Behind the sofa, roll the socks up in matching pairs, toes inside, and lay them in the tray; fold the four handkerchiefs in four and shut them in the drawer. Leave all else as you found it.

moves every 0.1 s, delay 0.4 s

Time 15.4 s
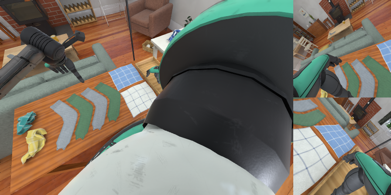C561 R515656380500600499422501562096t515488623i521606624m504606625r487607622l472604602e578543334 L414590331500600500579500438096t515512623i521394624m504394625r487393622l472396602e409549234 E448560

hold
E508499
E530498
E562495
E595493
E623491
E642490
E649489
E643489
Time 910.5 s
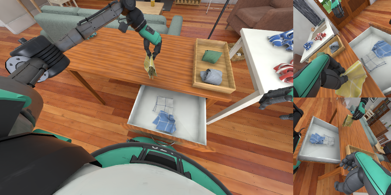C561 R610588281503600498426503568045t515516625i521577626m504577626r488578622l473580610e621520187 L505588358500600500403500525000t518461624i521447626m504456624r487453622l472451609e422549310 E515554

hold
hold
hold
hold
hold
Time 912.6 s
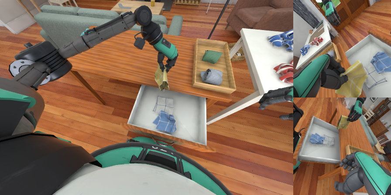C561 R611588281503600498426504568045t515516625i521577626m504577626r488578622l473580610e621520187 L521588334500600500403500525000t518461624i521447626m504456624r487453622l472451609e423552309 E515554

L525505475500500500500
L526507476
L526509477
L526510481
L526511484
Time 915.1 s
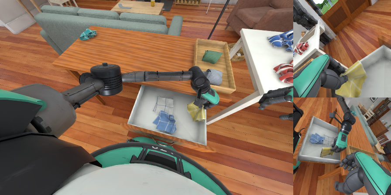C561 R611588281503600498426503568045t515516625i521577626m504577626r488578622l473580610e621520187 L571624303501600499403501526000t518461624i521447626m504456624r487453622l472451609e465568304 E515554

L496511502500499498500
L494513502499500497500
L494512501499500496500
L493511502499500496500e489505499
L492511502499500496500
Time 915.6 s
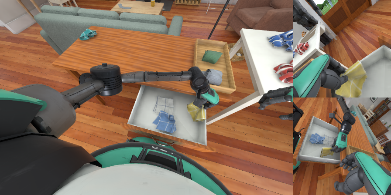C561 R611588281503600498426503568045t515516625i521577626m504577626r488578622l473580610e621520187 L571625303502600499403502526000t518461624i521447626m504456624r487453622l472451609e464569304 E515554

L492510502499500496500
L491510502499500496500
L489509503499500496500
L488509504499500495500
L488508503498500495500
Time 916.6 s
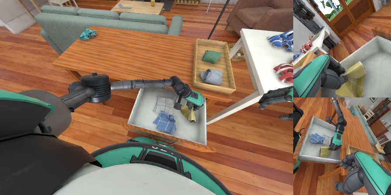C561 R611588281503600498426503568045t515516625i521577626m504577626r488578622l473580610e621520187 L563637305517598496405518525000t518461624i521447626m504456624r487453622l472451609e451576301 E515554

hold
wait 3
L498501500499500499500
L496502501499500498500
L494503502
L495503501500500498500
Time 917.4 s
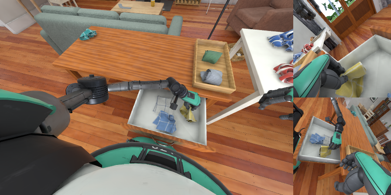C561 R611588281503600498426503568045t515516625i521577626m504577626r488578622l473580610e621520187 L561638306519598496405520525000t518461624i521447626m504456624r487453622l472451609e449577300 E515554

L495503501499500497500
L494503501
L494503501499500498500
L495503501499500497500
L495503502
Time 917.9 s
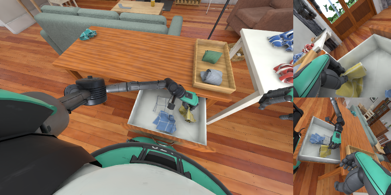C561 R611588281503600498426503568045t515516625i521577626m504577626r488578622l473580610e621520187 L559639306522597495406522525000t518461624i521447626m504456624r487453622l472451609e447579299 E515554

L495503502500500498500
L495503501499500498500
L495503501499500498500
L495503501499500498500
L495503501500500497500
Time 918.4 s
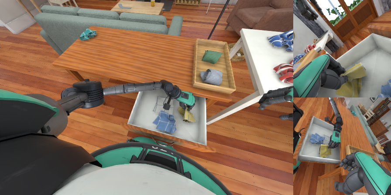C561 R611588281503600498426503568045t515516625i521577626m504577626r488578622l473580610e621520187 L556641307526596493407527524000t518461624i521447626m504456624r487453622l472451609e444580298 E515554

L495503501499500497500
L494503502499500498500
L494504502499500498500
L495503501500500498500
L495503501500500498500e496501499
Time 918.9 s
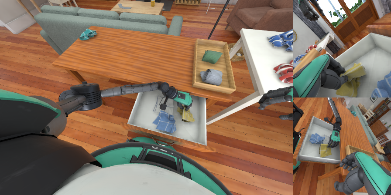C561 R611588281503600498426503568045t515516625i521577626m504577626r488578622l473580610e621520187 L554642308530595492408531524000t518461624i521447626m504456624r487453622l472451609e441582296 E515554

L495503501499500498500
L495503502499500498500
L495503501499500498500
L495503501500500497500
L495504501
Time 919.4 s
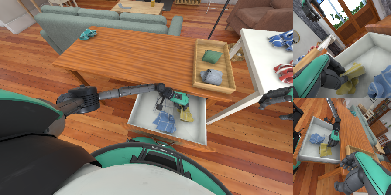C561 R611588281503600498426503568045t515516625i521577626m504577626r488578622l473580610e621520187 L551644308534594491409535524000t518461624i521447626m504456624r487453622l472451609e438584294 E515554

L495503501499500498500
L495503502499500498500
L495504501499500498500
L495503501499500498500
L495503501500500497500
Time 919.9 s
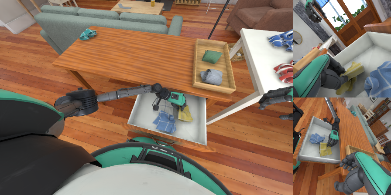C561 R611588281503600498426503568045t515516625i521577626m504577626r488578622l473580610e621520187 L548646309537592490411539524000t518461624i521447626m504456624r487453622l472451609e436586292 E515554

L495503501500500497500
L495503502
L495504502499500498500
L495503502499500498500
L495503501499500498500
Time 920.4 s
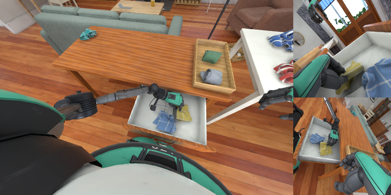C561 R611588281503600498426503568045t515516625i521577626m504577626r488578622l473580610e621520187 L546648309541590489413543523000t518461624i521447626m504456624r487453622l472451609e435587289 E515554

L496502501
L498501500500500499500
hold
hold
hold
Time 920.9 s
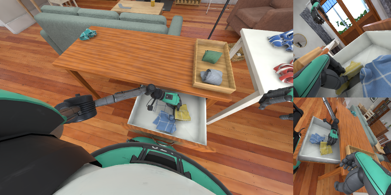C561 R611588281503600498426503568045t515516625i521577626m504577626r488578622l473580610e621520187 L543649310545589488414546523000t518461624i521447626m504456624r487453622l472451609e434589286 E515554

Lt499484494i499511496m500501499r500498500l500498500
Lt498495497i499501498m500491500r500490501l499493501
Lt497507500i499492499m500480503r500487500l499484500
Lt497511500i499487500m500484501r500485500l500486500
Lt497514501i500487499m500487500
Lt499507501i500493500r500493499l501494500
Li500499500m500497500
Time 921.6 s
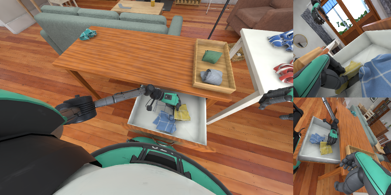C561 R611588281503600498426503568045t515516625i521577626m504577626r488578622l473580610e621520187 L543650310545588488415547523000t518461624i522447626m504454624r487450622l472449609e434589286 E515554

hold
hold
hold
hold
hold
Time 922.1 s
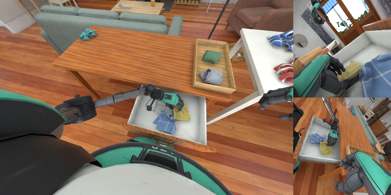C561 R611588281503600498426503568045t515516625i521577626m504577626r488578622l473580610e621520187 L543650310545588488415547523023t515473624i521433625m504435625r487435622l472434609e434589286 E515554

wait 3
L497500501
L493500502
L491500502
L492499502
L493499502
L492499503
L491499503
L491499502
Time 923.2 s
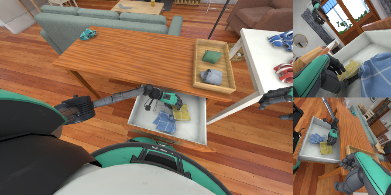C561 R611588281503600498426503568045t515516625i521577626m504577626r488578622l473580610e621520187 L541650311545588488415547523022t515472625i521435626m504435625r487434621l472432610e432589286 E515554

L492499501e493496503
L492498502e493496503
L492498503
L493497502
L493497501500500501500
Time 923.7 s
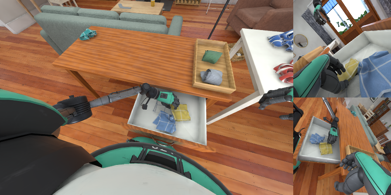C561 R611588281503600498426503568045t515516625i521577626m504577626r488578622l473580610e621520187 L536649312545588488415547523022t515472625i521435626m504435625r487434621l472432610e429589285 E515554

L493496501500500502500
L494495501
L494494501501500502500
L494494500
L494493500500501502500
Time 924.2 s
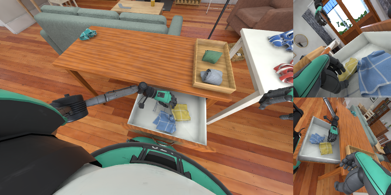C561 R611588281503600498426503568045t515516625i521577626m504577626r488578622l473580610e621520187 L532648313545589488414546523022t515472625i521435626m504435625r487434621l472432610e425587286 E515554

L494492500500500502500
L496492499
L497496499
hold
hold
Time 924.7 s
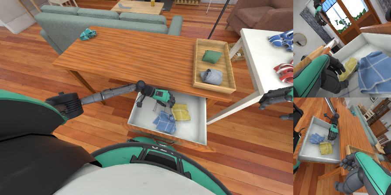C561 R611588281503600498426503568045t515516625i521577626m504577626r488578622l473580610e621520187 L529645314542590489413543523022t515472625i521435626m504435625r487434621l472432610e422584287 E515554

hold
L495487498501499504500
L490475496502498507500
L488470497502497508500
L488471496502496509500
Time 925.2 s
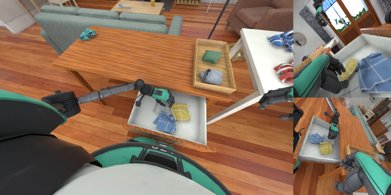C561 R611588281503600498426503568045t515516625i521577626m504577626r488578622l473580610e621520187 L528643313541591489412542523022t515472625i521435626m504435625r487434621l472432610e420583287 E515554

L488471497502495509500
L487471498501494508500e484475508
L487472498500493508500
L487471498501492508500
L486472498501491507500
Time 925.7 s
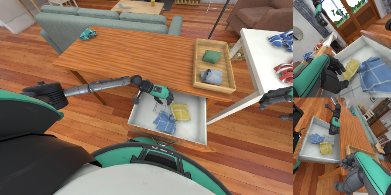C561 R611588281503600498426503568045t515516625i521577626m504577626r488578622l473580610e621520187 L522631312529595494406530519022t515472625i521435626m504435625r487434621l472432610e412574291 E515554

L487474499500491507500
L492484500500494505500
L497494500
L500499500
hold
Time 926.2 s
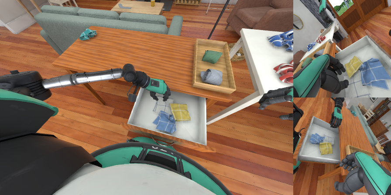C561 R611588281503600498426503568045t515516625i521577626m504577626r488578622l473580610e621520187 L514616311516599500402516506022t515472625i521435626m504435625r487434621l472432610e404563293 E515554

hold
hold
R491499507501501501500t500505500i500494500m500494500r500495500l500497500 L496490508499493501500t500503500i500497500m500497500r500497500l500497500
R483499514502502502500l500492500 L492480516499487501500
R479499518503502503500t500505500i500494500r500494500l500497500 L490476521500484502500
R479498518503503503500t500505500i500497500m500497500r500496500l500498499 L489478520500483502500t500501500
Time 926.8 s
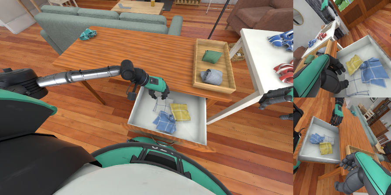C561 R611588281503600498426503568045t515516625i521577626m504577626r488578622l473580610e621520187 L513613312513599500401513502022t515472625i521435626m504435625r487434621l472432610e402561293 E515554

R480498517503503502500t501505499i500497499m500498499l500498499 L488480520500483502500
R480498516503502502500t500502500i500499500m500499500l500499500 L487482521499484502500
R480498516504502503500l500498500 L486485521499484502500
R480499517503503503500 L484487522500484502500
R480499516503503502500 L482489522500484501500
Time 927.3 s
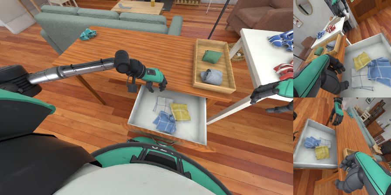C561 R603588288499600501429499570033t515522625i521570626m504571626r488572622l473575610e623523190 L509604319511599502403511480028t515475625i521432626m504432625r487431621l472429609e399557292 E515554

R481499516503502502500 L480490523499483501500
R481498515503502502500 L479491523499483502500
R481498516503502503500 L479491523500484502500
R481499516503502503500 L479493522500484501500
R481499516503503502500 L480495520499484501500
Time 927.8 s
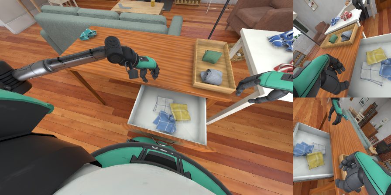C561 R592587297495600506433492573031t515524625i521569626m504570626r488570622l473572609e625526196 L501596331508600503412508452028t515475625i521432626m504432625r487431621l472429609e395553291 E515554

R481499515503503502500 L482496519499484501500
R481499515503502502500 L485497517499483501500
R481499516503502503500 L486498516499483502500
R481498516503503503500 L486498516498484502500
R482499516503503502500 L487498515498484501500e502497504
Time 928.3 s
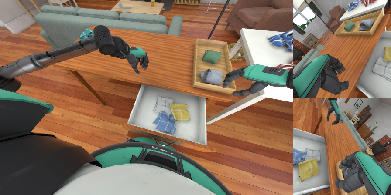C561 R581587306491599512436485576031t515524625i521569626m504570626r488570622l473572609e627531203 L489592342504600503431506428028t515475625i521432626m504432625r487431621l472429609e392549289 E515554

R481498516503502502500 L488498514499484501500
R481499516503502502500 L488498512499484501500
R482499514503502502500 L490499510499485501500
R489499509 L494499507499490501500
R496499503501501501500
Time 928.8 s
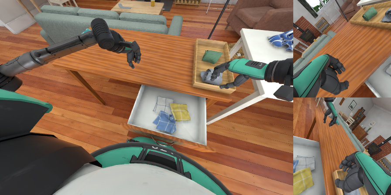C561 R571586314487598517441479578031t515524625i521569626m504570626r488570622l473572609e627537211 L482591351502600501456502410028t515475625i521432626m504432625r487431621l472429609e393549290 E515554

hold
hold
hold
hold
B500501500
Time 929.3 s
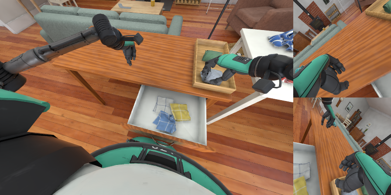C561 R564585320485597521444474578031t515524625i521569626m504570626r488570622l473572609e627542218 L478591355501600499475500403028t515475625i521432626m504432625r487431621l472429609e395549292 E515554

B500506500
B500514500
B500522500
B500529500
B500536500
B500542500
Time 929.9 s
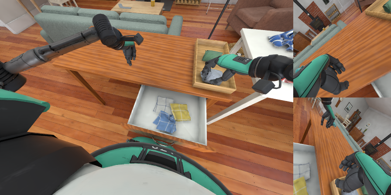C561 R564586320484597521444474579031t515524625i521569626m504570626r488570622l473572609e626542218 L477591355500600500475500403028t515475625i521432626m504432625r487431621l472429609e394549292 E515554

B500547499
B501552499
B501556500
B500560500
B500563500
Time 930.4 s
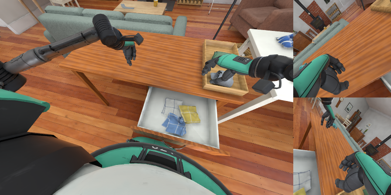C561 R564585320485597521444474579031t515524625i521569626m504570626r488570622l473572609e626542218 L477591355500600500475500403028t515475625i521432626m504432625r487431621l472429609e395549292 E515554

B500564500
B500564500
B500564499
B500563499
B500561500
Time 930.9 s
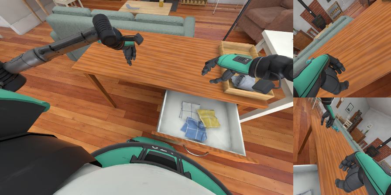C561 R564586320485597521444474579031t515524625i521569626m504570626r488570622l473572609e623542218 L477591355500600500475500403028t515475625i521432626m504432625r487431621l472429609e392549292 E515554

B501558500
B501555500
B500550500
B500544500
B500538500
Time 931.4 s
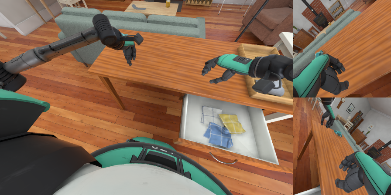C561 R564585320485597521444474579031t515524625i521569626m504570626r488570622l473572609e627542217 L478591355500600500475500403028t515475625i521432626m504432625r487431621l472429609e395549292 E515554

B500532500
B500525500
B500517500
B500509500
B501503500
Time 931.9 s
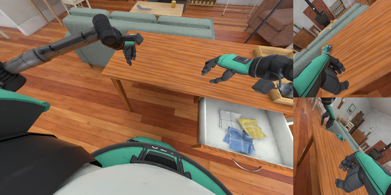C561 R564585320485597521444474579031t515524625i521569626m504570626r488570622l473572609e627542217 L478591355501600500475500403028t515475625i521432626m504432625r487431621l472429609e396549292 E515554

B505501500
B510502500
B516503500
B521504500
B526505500
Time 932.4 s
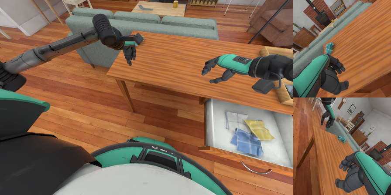C561 R564585320485597521444474579031t515524625i521569626m504570626r488570622l473572609e627542218 L478591355501600500475500403028t515475625i521432626m504432625r487431621l472429609e396549292 E515554

B530505500
B534506500
B537507500
B540508500
B542508500
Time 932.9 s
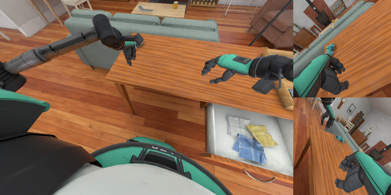C561 R564585320485597521444474579031t515524625i521569626m504570626r488570622l473572609e627542218 L478591355500600500475500403028t515475625i521432626m504432625r487431621l472429609e395549292 E515554

B543508500
B542508500
B541508500
B540508500
B538507500
